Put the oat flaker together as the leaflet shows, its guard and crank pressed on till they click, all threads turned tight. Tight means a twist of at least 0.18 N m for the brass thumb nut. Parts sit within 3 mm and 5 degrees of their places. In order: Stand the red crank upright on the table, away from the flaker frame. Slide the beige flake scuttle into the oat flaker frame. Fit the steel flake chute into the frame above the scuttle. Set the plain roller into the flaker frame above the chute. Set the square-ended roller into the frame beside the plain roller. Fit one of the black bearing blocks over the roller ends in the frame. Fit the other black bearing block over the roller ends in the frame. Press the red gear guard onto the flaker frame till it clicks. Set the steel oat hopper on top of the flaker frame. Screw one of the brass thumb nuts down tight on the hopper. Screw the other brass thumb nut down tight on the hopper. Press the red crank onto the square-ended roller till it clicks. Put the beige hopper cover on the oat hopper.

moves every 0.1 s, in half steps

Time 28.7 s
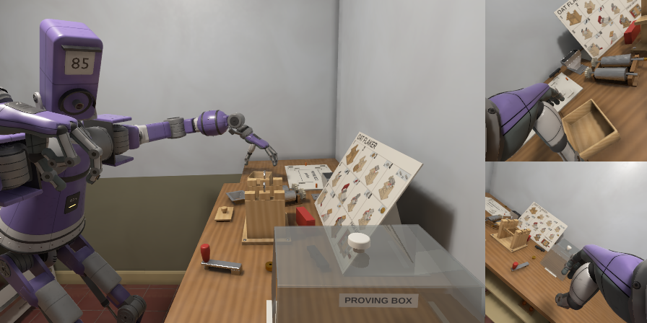C514 R430529362521598505598479507038t515520624i524573625m506573625r490541566e342536353 L517584568500600500404500528096t515518620i521388621m504388622r487387618e421540588

R493488493 L506510508
hold
hold
hold
hold
L502518499
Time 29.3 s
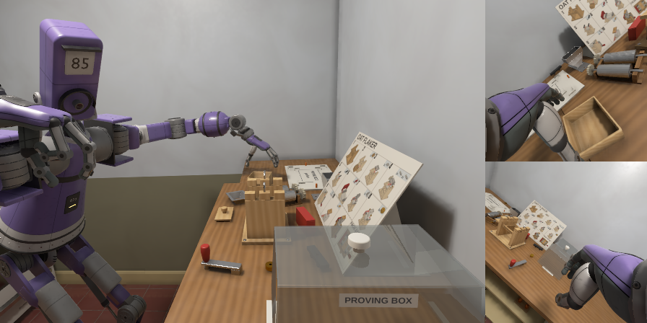C514 R429528361521598502597479508038t515520624i524573625m506573625r490541566e342536353 L517585569500600500404500527096t515518620i521388621m504388622r487387618e421541587

L502536499
L502548499
L500548500
L500542500e504500499
L500530500
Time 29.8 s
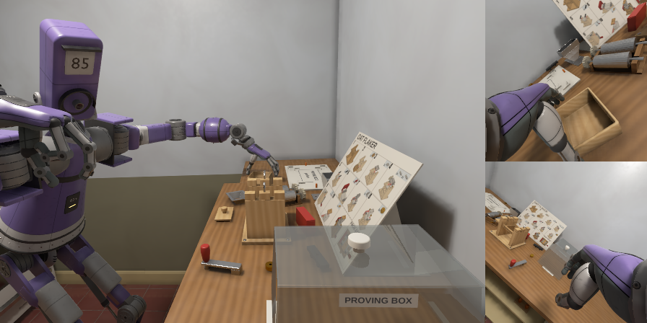C514 R429528362521598502597479508038t515520624i524573625m506573625r490541566e342536353 L518596569500600500404500527096t515518620i521388621m504388622r487387618e422542587

L500514500500500500500
hold
hold
hold
Lt500495503i500504503m500506503r500505503
hold
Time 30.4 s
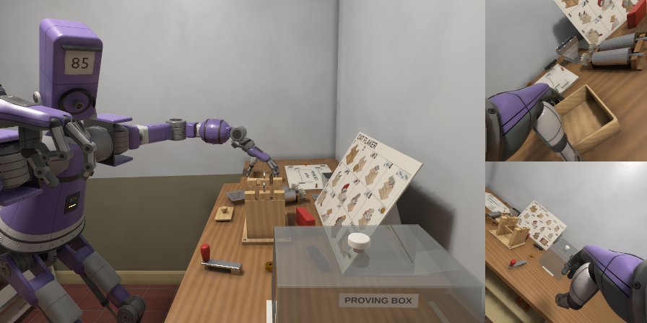C514 R429528361521598502597479508038t515520624i524573625m506573625r490541566e342536353 L518598569500600500404500527096t515517621i521389622m504389623r487389619e422542587

Lt500495502i500507503m500506502r500505502
Lt500498501i500508503m500506501r500505501
Li500501500m500505500r500505500
Lm500505500r500506500
Lt500498501m500505500r500506500
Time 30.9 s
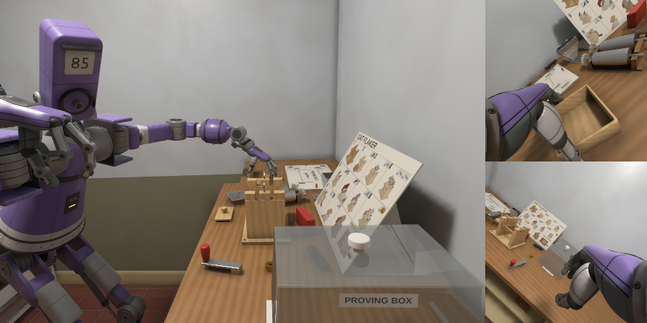C514 R429528361521598502597479508038t515520624i524573625m506573625r490541566e342536353 L518598569500600500404500527096t515516622i521396625m504399625r488398621e422542587

Lm500505500r500506500
Lm500505500r500506500
Lm500505500r500506500
Lm500505500r500506500
Lt500490503i500503501m500501500r500500501
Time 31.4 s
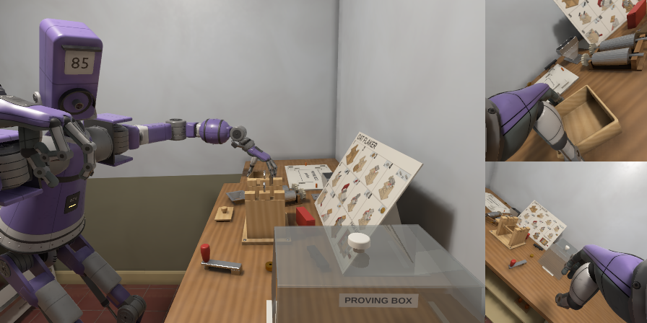C514 R429528361521598502597479508038t515520624i524573625m506573625r490541566e342536353 L518598569500600500404500527096t515517621i521397625m504406625r487407621e422542587

Lt500474506i500510503m500504500r500498500
Lt501461506i500518504m500509500r500501500
Lt501458504i499521503m500512499r500507500
Lt501461503m500513499r500508501
L502498499i499520503m500514499r501505501
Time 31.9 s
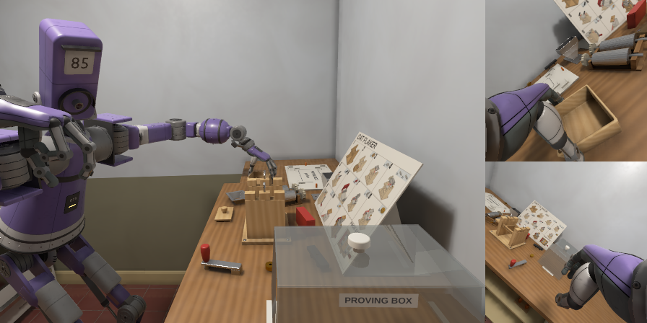C514 R429528361521598502597479508038t515520624i524573625m506573625r490541566e342536353 L517598569500600500404499527089t515508624i521403626m504405625r486407622e422542587

L502488499i500517503r501503500
L502476499t500465503m500515499r502504500
L500464500
L500460500
L500462500t500464503m500513499r501502500
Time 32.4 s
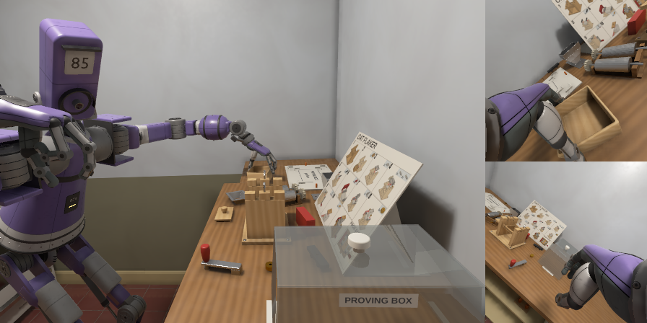C514 R429528361521598502597479508038t515520624i524573625m506573625r490541566e342536353 L518590569500600500404500527091t515509624i522400626m504406626r487407622e422541587

L500472500
L500488500
hold
hold
L487494478500498500500
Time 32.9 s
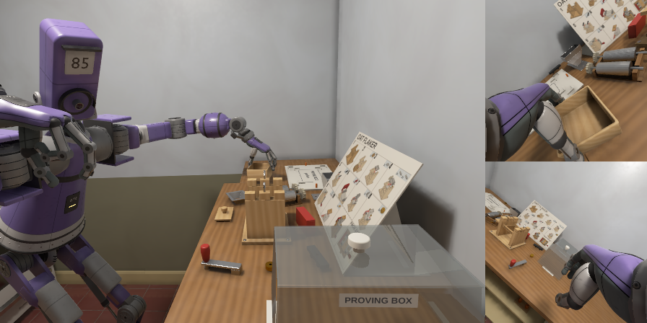C514 R429528362521598502597479508038t515520624i524573625m506573625r490541566e342536353 L517588569500600500404500527091t514509624i522400626m504406625r487407622e422540587

L470488453500496500500
L453482430500490500500
L446478416498480501500
L442476406498466501500
L441476405498456501500
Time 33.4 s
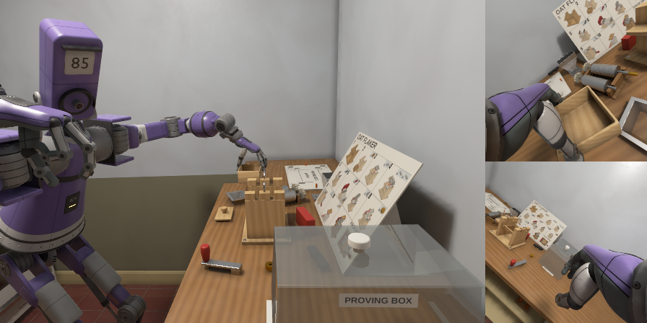C514 R429528362521598502597479508038t515520624i524573625m506573625r490541566e342536353 L504582548500600500400500508091t514509624i522400626m504406625r487407622e416539590

L437476400497448500500
L436478398497444500500t501465503i498519503r502503500
L433484398498444501500e565494457
L432490399498446501500e576490442
L432494403500450500500e582490428
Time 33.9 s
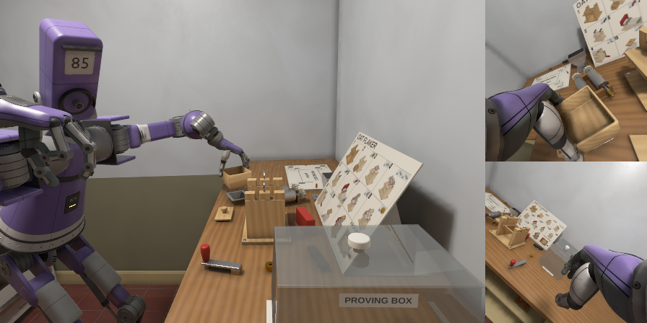C514 R429528361521598502597479508038t515520624i524573625m506573625r490541566e342536353 L487578522501600499408501460091t515509624i521401626m504406625r487407622e428539582

L433500401500450503500e589494411
L437506395500446503500e591476392
L443514394500442503500
L456518392501438502500
L469524393501434502500e552428341
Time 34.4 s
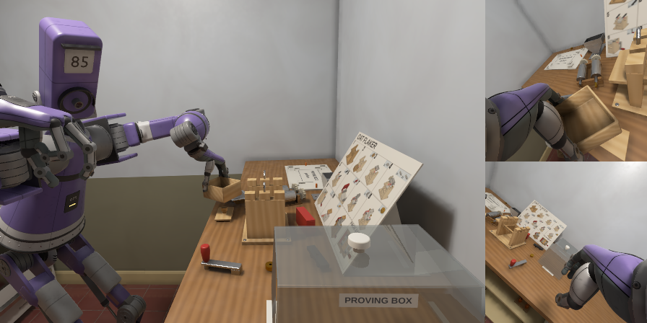C514 R429528362521598501598479508038t515520624i524573625m506573625r490541566e341535353 L472581494502600499441501419091t515509624i521401626m504406625r487407622e450530552

L482516388500434500500e532430336
L493508385500438500500e511440341
L503496386500446500500e493446344
L509496394500454500500e481464362
L510506417497466500500e480482394
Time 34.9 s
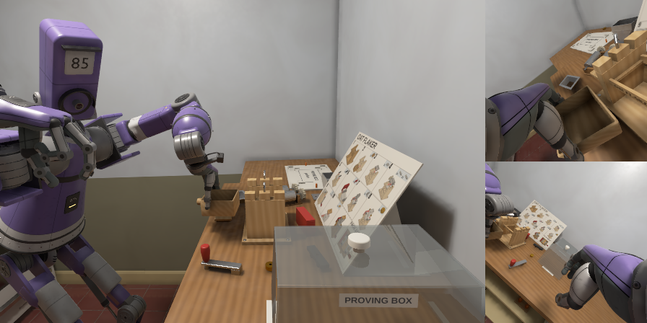C514 R429528361521598502598479508038t515520624i524573625m506573625r490541566e342536353 L472583466501600501487501401091t515509624i521401626m504406625r487407622e452515511

R500500500 L510524444497478500500e488508430
L508534473
L504538492499498498500t500467503r502504501
L503522500
L500508500
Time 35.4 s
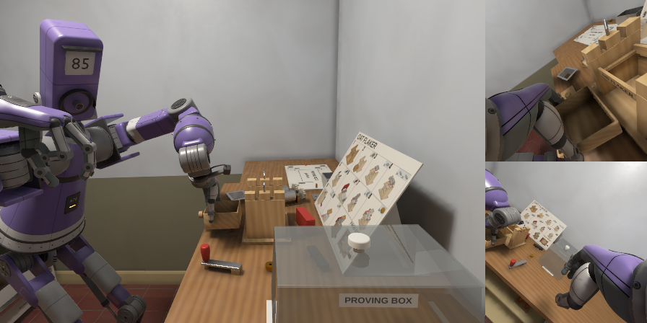C514 R429528361521598502597479508038t515520624i524573625m506573625r490541566e342536353 L473590460502600500494501400091t514509624i521401626m504406626r488407622e451519501

Lr502507500
hold
L500502500
L502506496500492500500i498518503m500513500r502505500
L503512493498484501500
L505514489498480501500
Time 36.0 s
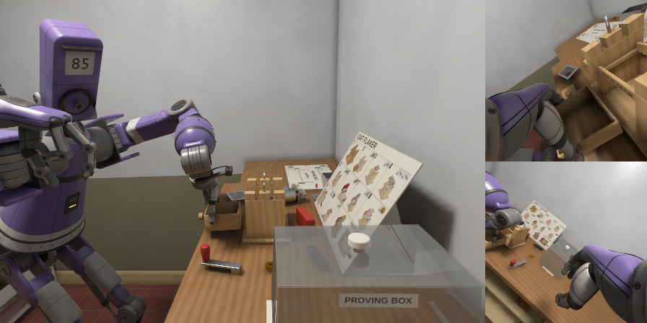C514 R429528361521598502597479508038t515520624i524573625m506573625r490541566e342536353 L473591460502600500500500400091t514509624i521401626m504406626r488407622e451520500

L508514490498480501500e496510481
L512510489498484501500e496508476
L517504493498488501500e497508485
L517502496
L518502497
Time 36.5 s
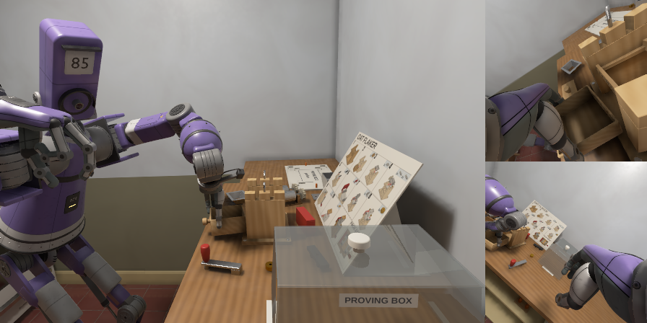C514 R429528361521598502597479508038t515520624i524573625m506573625r490541566e342536353 L477593457500600499513499401091t514510623i521401626m504406626r488408622e450523496

L515500494
L511498492
L510498493502502499500
L512500499
L516500501500504500500
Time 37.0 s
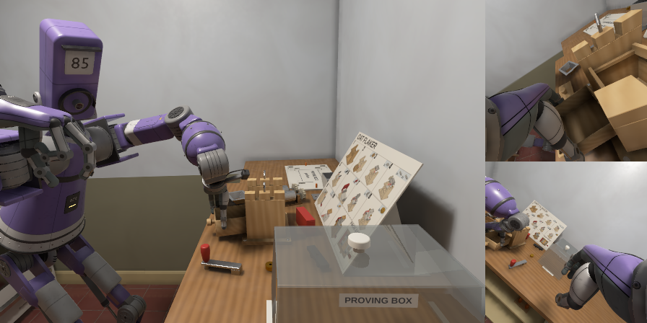C514 R429528362521598502597479508038t515520624i524573625m506573625r490541566e342536353 L480593456500600500512500401091t515509624i520401626m504406626r488407622e449525493

L517500503500508500500
L518498505500512500500
L520498508499516498500
L523500508499516498500
L526500506500516500500
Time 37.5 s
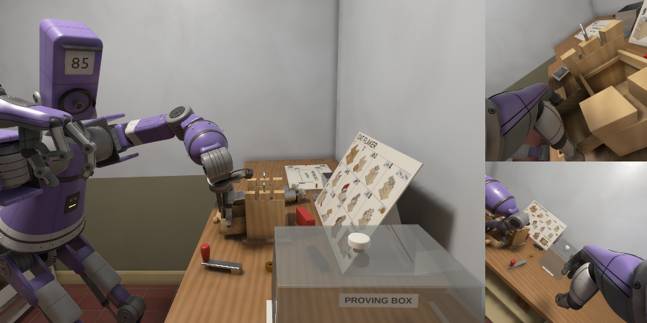C514 R429528361521598502597479508038t515520624i524573625m506573625r490541566e342536353 L485593458501600499502499400091t515509624i520401626m504406626r488407622e450525495

L528500505500512500500t499468503i500518503
L524500503502508499500
L516504501502506499500
L509508499t499467504m499512499r501503500
L504508499
